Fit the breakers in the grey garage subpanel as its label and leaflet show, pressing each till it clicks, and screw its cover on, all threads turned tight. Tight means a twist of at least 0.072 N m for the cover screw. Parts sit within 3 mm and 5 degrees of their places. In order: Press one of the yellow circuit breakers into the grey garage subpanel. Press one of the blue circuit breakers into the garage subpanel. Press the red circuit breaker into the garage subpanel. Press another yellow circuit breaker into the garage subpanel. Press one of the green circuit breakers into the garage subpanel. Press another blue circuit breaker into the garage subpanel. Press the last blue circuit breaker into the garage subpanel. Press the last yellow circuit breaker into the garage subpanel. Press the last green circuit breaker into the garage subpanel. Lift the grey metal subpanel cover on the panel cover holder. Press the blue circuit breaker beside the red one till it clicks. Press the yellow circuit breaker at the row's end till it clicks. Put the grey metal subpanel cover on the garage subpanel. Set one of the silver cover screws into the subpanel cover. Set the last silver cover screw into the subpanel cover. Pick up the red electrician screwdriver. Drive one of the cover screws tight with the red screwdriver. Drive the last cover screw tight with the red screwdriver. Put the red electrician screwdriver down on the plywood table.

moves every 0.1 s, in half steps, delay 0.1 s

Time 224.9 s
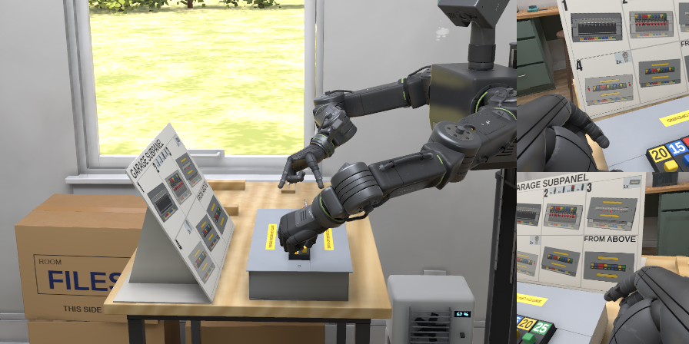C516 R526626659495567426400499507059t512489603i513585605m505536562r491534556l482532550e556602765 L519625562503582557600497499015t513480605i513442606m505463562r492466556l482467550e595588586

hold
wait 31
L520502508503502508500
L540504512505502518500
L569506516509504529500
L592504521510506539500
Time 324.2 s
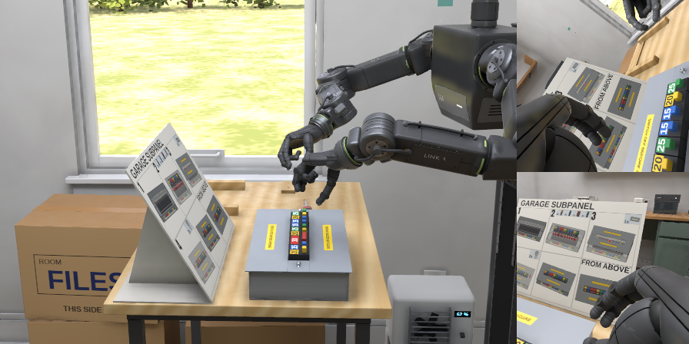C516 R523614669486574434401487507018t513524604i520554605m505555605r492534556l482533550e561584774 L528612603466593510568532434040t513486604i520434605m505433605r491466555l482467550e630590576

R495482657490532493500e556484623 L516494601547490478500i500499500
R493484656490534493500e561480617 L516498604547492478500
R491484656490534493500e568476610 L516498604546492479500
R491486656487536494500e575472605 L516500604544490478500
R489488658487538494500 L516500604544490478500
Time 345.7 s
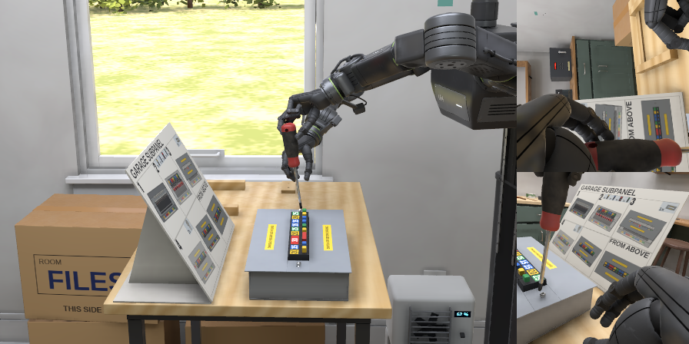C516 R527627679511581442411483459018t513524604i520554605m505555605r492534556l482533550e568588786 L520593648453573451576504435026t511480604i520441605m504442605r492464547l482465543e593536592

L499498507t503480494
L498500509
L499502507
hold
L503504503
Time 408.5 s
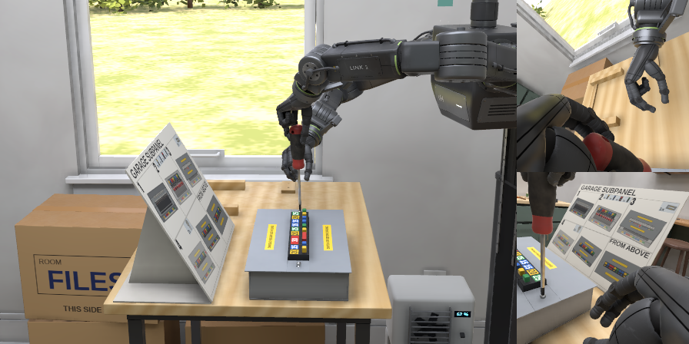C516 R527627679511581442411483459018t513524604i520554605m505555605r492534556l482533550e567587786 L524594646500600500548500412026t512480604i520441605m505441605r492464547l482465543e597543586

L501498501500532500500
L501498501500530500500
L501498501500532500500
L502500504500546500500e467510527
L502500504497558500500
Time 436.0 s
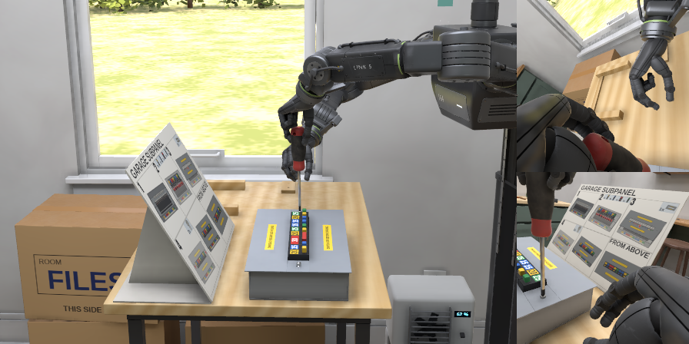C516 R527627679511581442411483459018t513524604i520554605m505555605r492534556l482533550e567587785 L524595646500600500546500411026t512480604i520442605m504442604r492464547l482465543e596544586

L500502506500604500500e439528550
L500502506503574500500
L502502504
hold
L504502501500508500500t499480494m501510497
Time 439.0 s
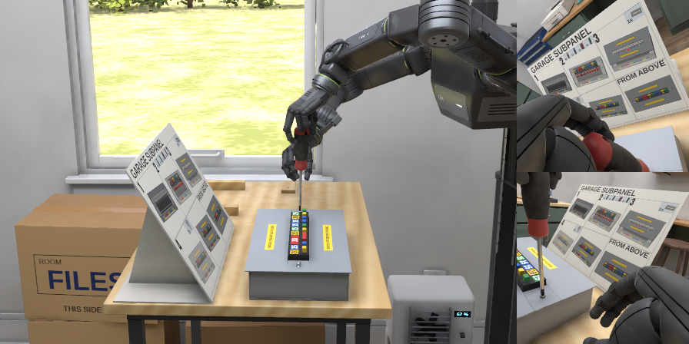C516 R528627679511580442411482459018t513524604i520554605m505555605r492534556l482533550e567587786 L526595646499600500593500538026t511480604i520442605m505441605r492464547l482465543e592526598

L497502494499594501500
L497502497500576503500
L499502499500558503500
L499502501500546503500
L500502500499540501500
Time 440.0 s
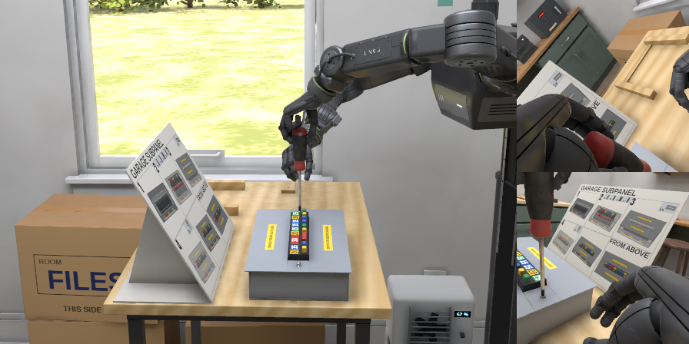C516 R528627679511581442411482459018t513524604i520554605m505555605r492534556l482533550e567587785 L525595646500600500585500447026t517480604i520440605m504442605r492464547l482465543e600536585

L497502503501612501500t494480494i499510498
L499502504501614501500e457562518
L500502506501614501500t491480494m501509497
L500504506501614501500e439534547
L500504506503594500500t489480493
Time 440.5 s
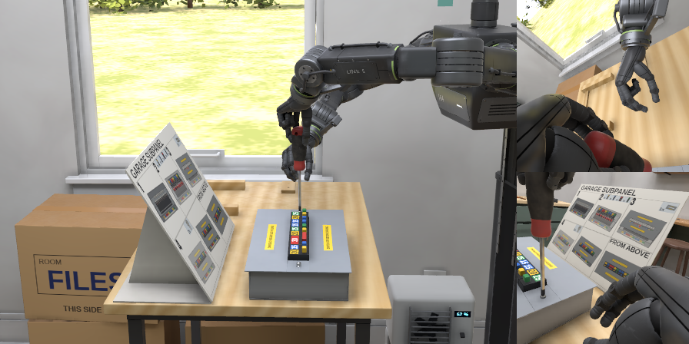C516 R527627679511581442411483459018t513524604i520554605m505555605r492534556l482533550e567587785 L524595646500600499535499406026t518480604i520440606m504444604r492464547l482465543e596545587

L502502504503562500500
hold
hold
L504502501
hold
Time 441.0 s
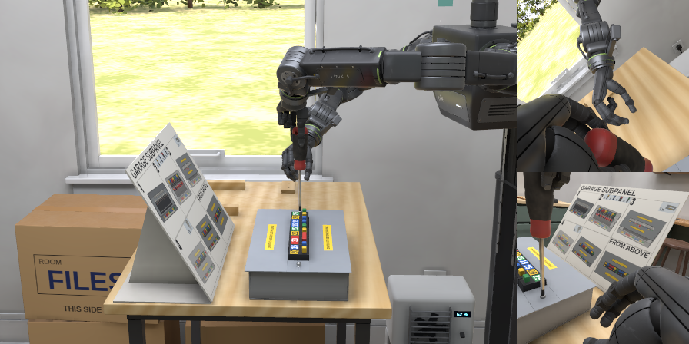C516 R527627679511581442411483459018t513524604i520554605m505555605r492534556l482533550e567587786 L524595646500600501503501400025t519479604i520439606m504444604r492464547l482465543e589548592

hold
L501502501500496500500
L501500501500484500500
L503498500500474500500t487481493i500512497
L503498500500470500500
L503496500500474500500
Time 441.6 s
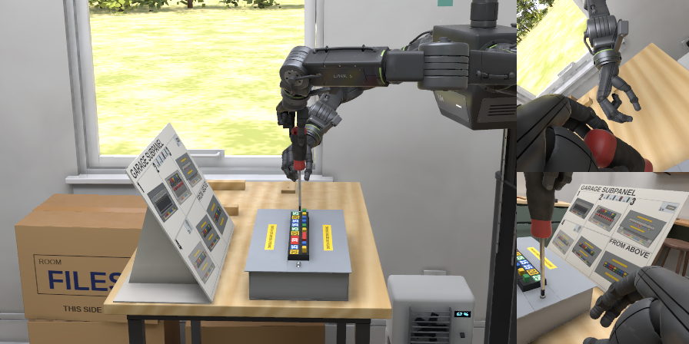C516 R527627679511581442411483459018t513524604i520554605m505555605r492534556l482533550e567587786 L524595646500600501515501401025t516479604i521440605m504444605r492464547l482465543e591547590

L504492501500482500500t490481494i499510498
L504486501500490500500
L504478501e500484503
L503474503
L503470503
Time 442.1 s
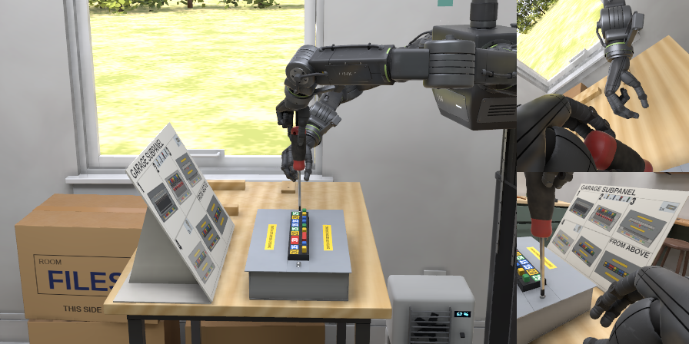C516 R527627679511581442411483459018t513524604i520554605m505555605r492534556l482533550e567587786 L524595646500600500524500403025t512479604i523440606m505442605r492464547l482465543e593546589

L503470503
Lt500483495i497512497m500511496
Lt505484496
Lt507484496i496511497
Lt508483495
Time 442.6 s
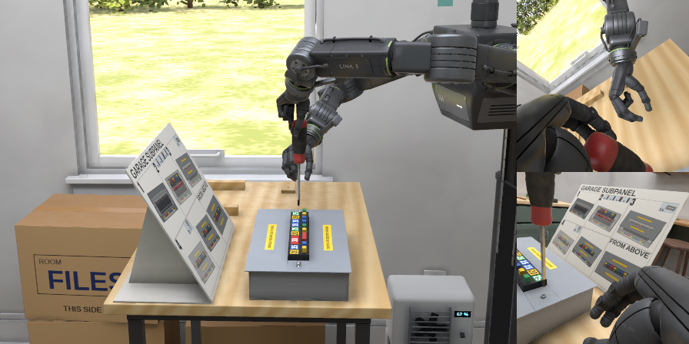C516 R527627679511581442411483459018t513524604i520554605m505555605r492534556l482533550e567587786 L524591646500600501523501403020t504476603i522443605m505445605r492464547l482465543e593544589

hold
Lt508481495
hold
R503498506 L503496500500498500500
R500492521 L503486497500490500500
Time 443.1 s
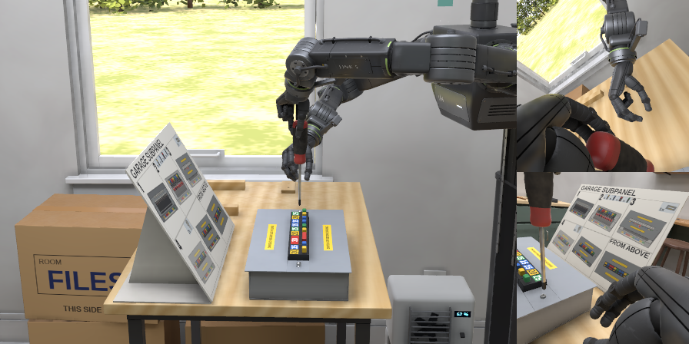C516 R527627679511581442411483459018t513524604i520554605m505555605r492534556l482533550e567587786 L524591646500600501523501403021t509477604i522442606m505446605r492464547l482465543e593544589

R499482543500498500500 L502474491500480500500t506480494i497513497
R498472571500496500500 L502460486499468501500
R497464592499494499500 L503454479499460501500
R495458609e535422580 L500460467500454500500
R494456619497500497500e545422581 L499470456500450500500
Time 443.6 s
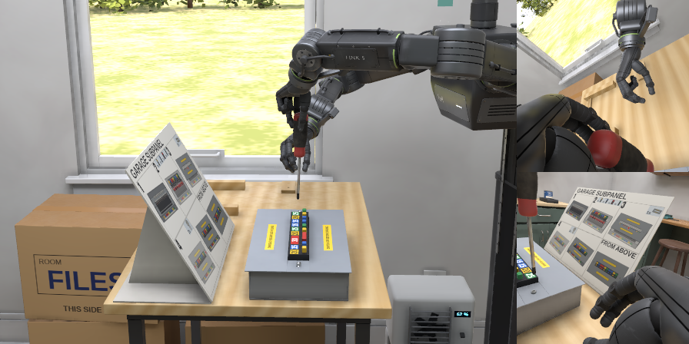C516 R527622692513580442412483457018t513524604i520554605m505555605r492534556l482533550e571579796 L524585643499600500543500410021t512478604i522441606m505446605r492464547l482465543e598540586

R493458624494506497500e555426579 L499484445500448500500
R490460624493514496500 L498490439500448500500
R489464622491522495500 L500496438500448500500
R490470618490530493500 L498496436500448500500
R489476604488536492500 L498498436500448500500e532486486
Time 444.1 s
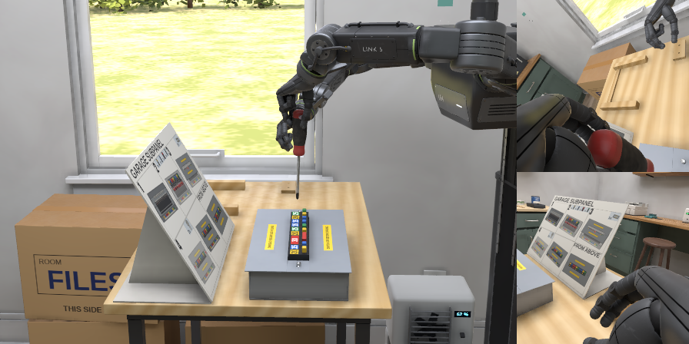C516 R524615716508577437407483467018t513524604i520554605m505555605r492534556l482533550e584567811 L523583631500600500571500430021t512478604i522441606m505446605r492464547l482465543e605538582

R492484590488540492500 L498498434500448500500
R491490575490542491500 L500498435499448501500
R491492567490542491500 L500498435499448501500
R492494563488542492500 L498498436499448501500
R490494561488542492500 L498498436500448500500t504480494i497514496m500508496
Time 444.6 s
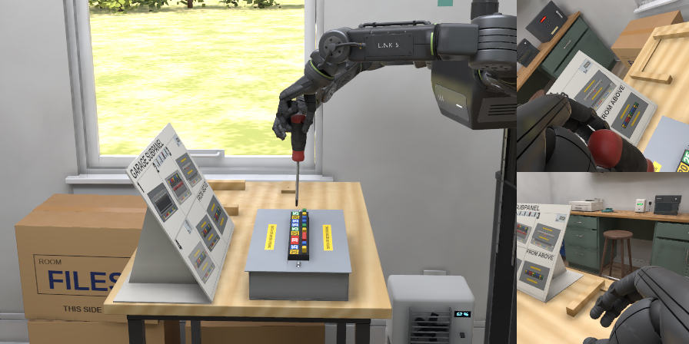C516 R522612731495572431401488495018t513524604i520554605m505555605r492534556l482533550e596567818 L522583619500600500591500459021t512478604i522441606m505446605r492464547l482465543e612536579

R492494560488542492500 L498496436500448500500
R490494561488544492500 L498496436500448500500
R492494560488544492500 L497496435499448501500
R492494560488544492500 L498498434497448500500
R492494560488542492500 L497498435497448500500
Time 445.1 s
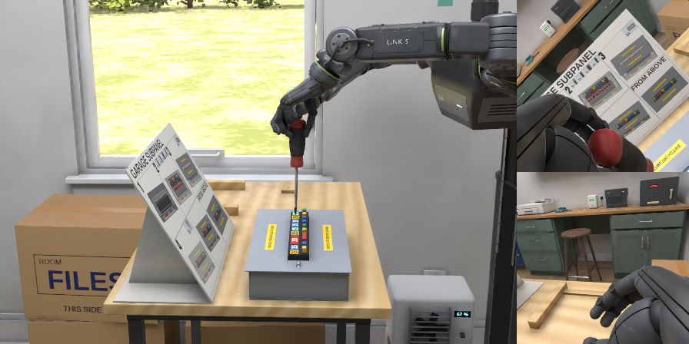C516 R519611743478567429403494524018t513524604i520554605m505555605r492534556l482533550e602566821 L521582606500600500600500493021t513478604i521441606m505447605r492464547l482465543e615535578

R492494560488542492500 L498498436499448499500
R493494558488542492500 L498498436500448500500e498514496
R492494560488544492500 L498496436499448501500e496516496
R490494559488544492500 L500498435499448501500e493512499
R490494559488544492500 L500498435499448501500
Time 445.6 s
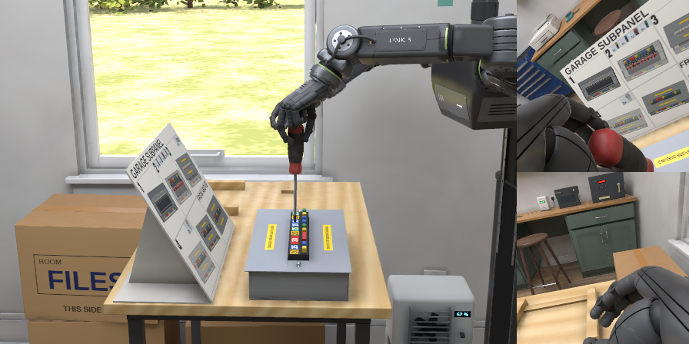C516 R517610754463564432413501549018t513524604i520554605m505555605r492534556l482533550e606564823 L520582595500600500597500525021t513478604i521441606m505447604r492464547l482465543e616536577

R490494559488542492500 L498498434499448501500
R491494557490542493500 L498498436500448500500
R491494557490542493500 L498498436500448500500
R493494558490544491500 L497498438499450499500
R492494560490544491500 L497498441497452500500
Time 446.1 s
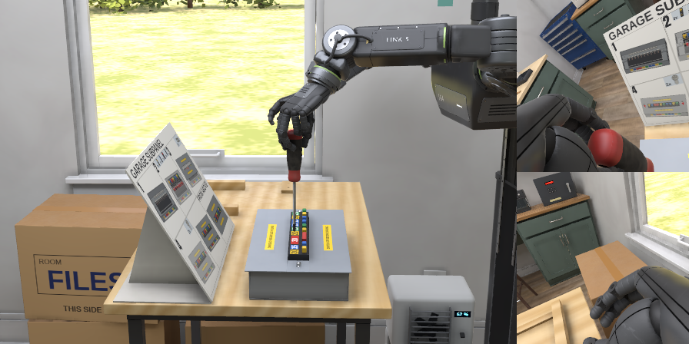C516 R514609766448561440430510571018t513524604i520554605m505555605r492534556l482533550e608563823 L520582582500600500582500557021t513478604i521441606m505447604r492464547l482465543e614537578

R491494557488542492500 L499502445497456500500
R491494554490540493500 L500512452499460501500
R493494550490538493500 L501524457499466501500e479498511
R494494543493532493500 L500536465500470500500e479502511
R495496533494524495500 L501538472500476500500
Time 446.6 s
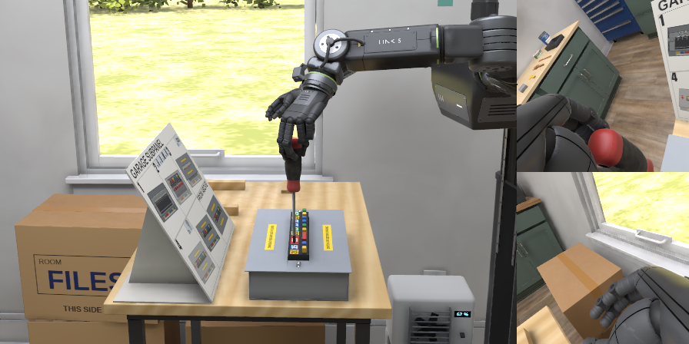C516 R512608778436560452455520587018t513524604i520554605m505555605r492534556l482533550e608562823 L519586571500600500562500579021t513478604i521441606m505447604r492464547l482465543e610536580

R498496520497516497500 L501530482500482500500t501480493i497515495m501507497
R499498510
hold
hold
hold
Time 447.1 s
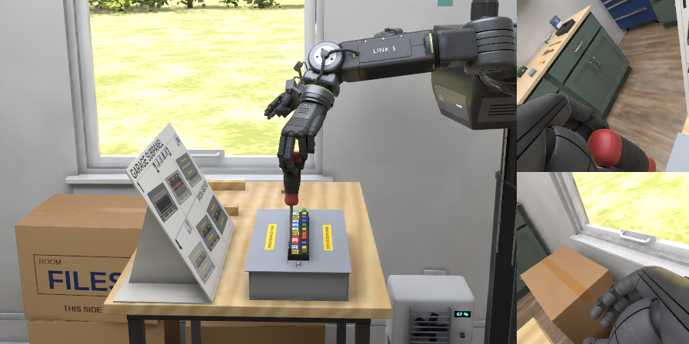C516 R511608780433560456461522589018t513524604i520554605m505555605r492534556l482533550e608562823 L519590568500600500555500583021t513477604i521441606m506446605r492464547l482465543e608537580

L510502501
L518504501
L523506499
L523506499
L517506499
L514506499
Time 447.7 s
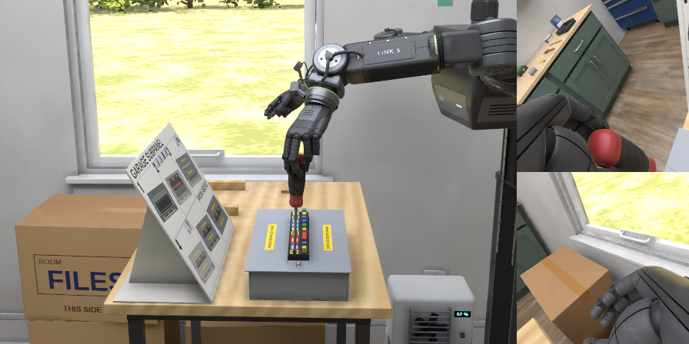C516 R511608780433560456461522589018t513524604i520554605m505555605r492534556l482533550e608562823 L521591568500600500555500583021t513477604i521441606m506446605r492464547l482465543e610538579

hold
L507504498
L504504498
L503506500
L503506500
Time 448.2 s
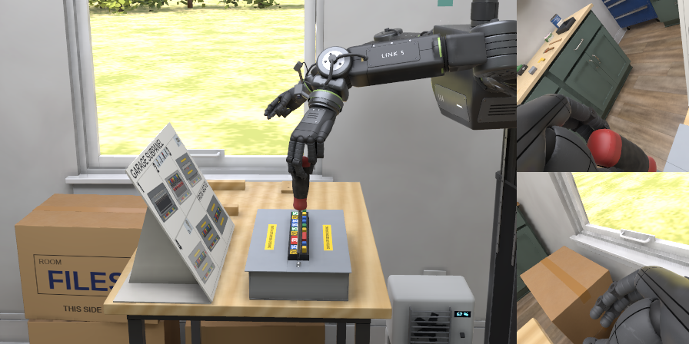C516 R511608780433560456461522589018t513524604i520554605m505555605r492534556l482533550e608562823 L523592568500600500555500583021t513477604i521441606m506446605r492464547l482465543e611539578

L503506500
L503506500
L503506500
L503504500500502500500
L501502499500510500500
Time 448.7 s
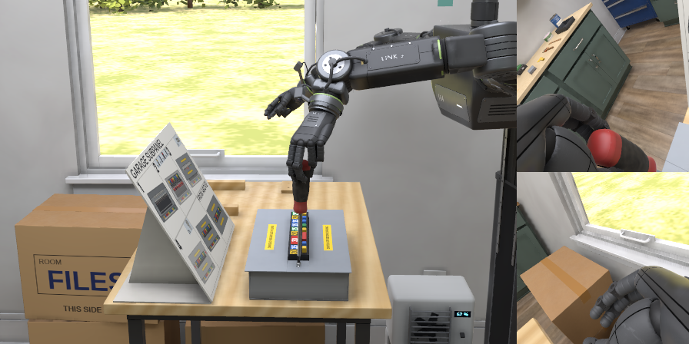C516 R511608780433560456461522589018t513524604i520554605m505555605r492534556l482533550e608562823 L523594568500600500555500583021t513477604i521441606m506446605r492464547l482465543e611539578

L501502496499542501500
L497500492499576501500
L497500489499604501500
L495500487499620501500
L492500490500626503500
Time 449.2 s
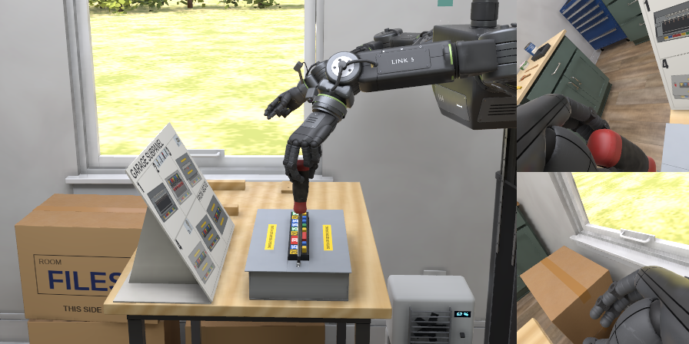C516 R511608780433560456461522589018t513524604i520554605m505555605r492534556l482533550e607562823 L522594567500600499583500556021t513478604i521441605m506447604r492464547l482465543e618543574

L491500492500630503500
L490500496502630504500
L489502498502630504500
L490502499500628503500
L489502501501622501500
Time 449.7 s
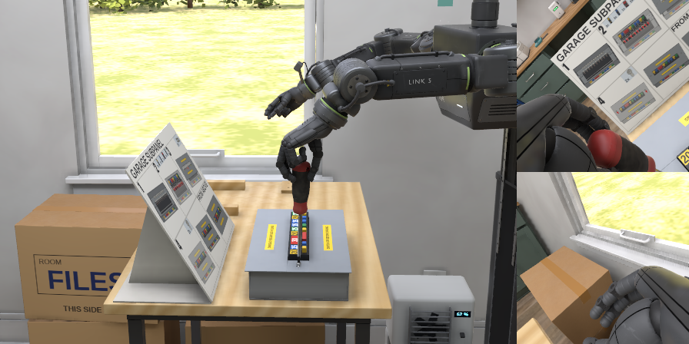C516 R511608780433560456461522589018t513524604i520554605m505555605r492534556l482533550e607562823 L520594566501600499598499481021t513478604i521441605m506446605r492464547l482465543e615548574

L493500505501592501500
hold
L502500507501524501500
hold
hold
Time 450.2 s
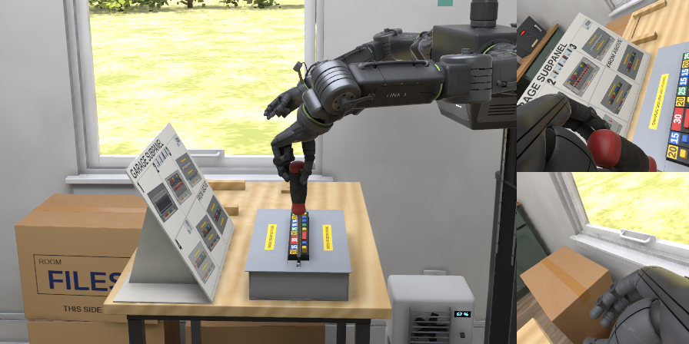C516 R511608780433560456461522589018t513524604i520554605m505555605r492534556l482533550e608562823 L518594566500600500573500431021t513478604i521441605m506447605r492464547l482465543e599552583

hold
L503496500500494500500e503490497
L504494501500486500500
L507494501500472500500
L510494501501456501500
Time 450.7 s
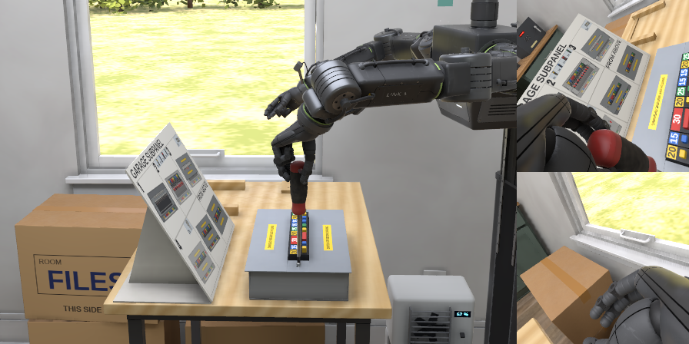C516 R511608780433560456461522589018t513524604i520554605m505555605r492534556l482533550e608562823 L518594566500600500574500433021t513478604i521441605m506446605r492464547l482465543e599551583

L510494501501430501500
L511494499502406504500
L513494501502390504500e585472466
L513494504500382506500e568464478
L513496506500378506500e543474488
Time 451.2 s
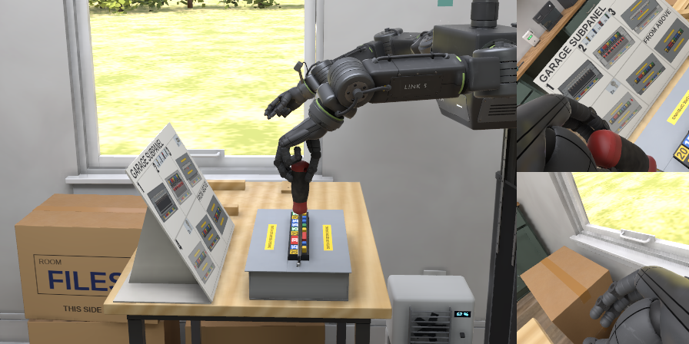C516 R511608780433560456461522589018t513524604i520554605m505555605r492534556l482533550e608562823 L520593566501600499598499482021t513478604i521441605m506446605r492464547l482465543e617547574

L512496508502376504500
L509496508502376504500
L509496508500376503500
L508498510499376501500
L508498510500382500500e431470537
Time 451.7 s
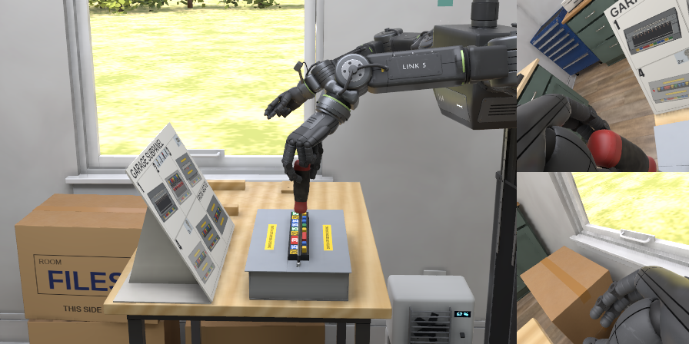C516 R511608780433560456461522589018t513524604i520554605m505555605r492534556l482533550e607562823 L522593567500600500580500560021t513478604i521441605m506446605r492464547l482465543e616542575

L505502507500416500500e442480531
L503504503499460499500
L501504496497524500500
L500504492497576500500
L498502487499612501500t503480493m500506497
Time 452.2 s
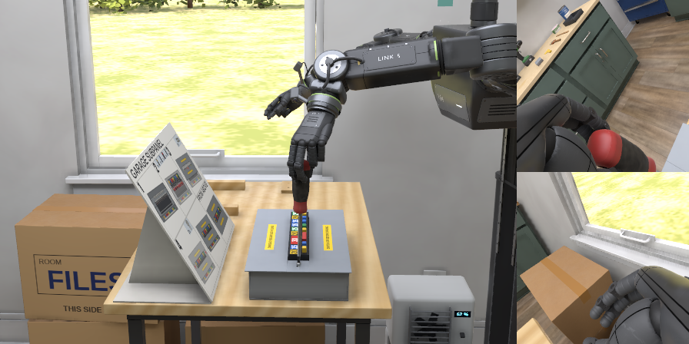C516 R511608780433560456461522589018t513524604i520554605m505555605r492534556l482533550e608562823 L522594568500600499555501583021t513478604i521441605m506446605r492464547l482465543e613541577

L495500487499628501500e551528473
L494500489499636501500
L491500492500638503500
L488502495502638504500
L487502496502638504500
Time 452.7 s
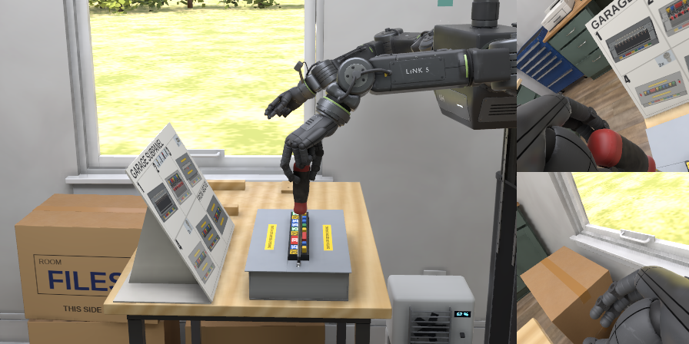C516 R511608780433560456461522589018t513524604i520554605m505555605r492534556l482533550e607562823 L521594567501600499598499521021t514478604i521441605m506447604r492464547l482465543e619545574

L489502498502634504500
L489502501501628501500
L492498503501594501500
L497494506503550503500
L503492506503504503500t500480494i497515496m500506498
